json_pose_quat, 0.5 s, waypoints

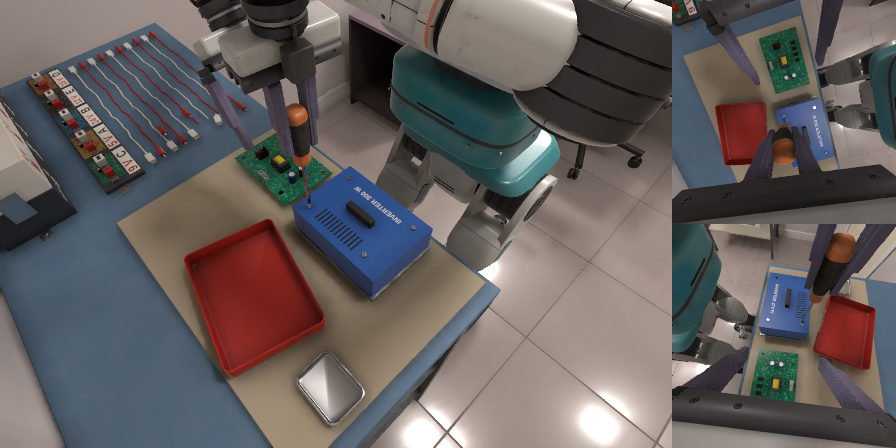R 352 -169 172, 0 50 -87, 100 0 -1, 128. L 394 -51 237, 0 0 -100, -99 14 0, 29. Base. Camera 615 302 614, -35 -45 -82, -74 67 -5
{"right": {"position": [0.352, -0.169, 0.172], "rotation": [0.183, -0.684, -0.683, -0.179], "gripper": 0.128}, "left": {"position": [0.394, -0.051, 0.237], "rotation": [0.000, 0.654, -0.756, 0.003], "gripper": 0.029}, "base": [0.000, 0.000, 0.000]}

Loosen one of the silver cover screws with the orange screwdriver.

{"left": {"rotation": [-0.001, 0.162, -0.987, 0.004], "gripper": 0.000}}
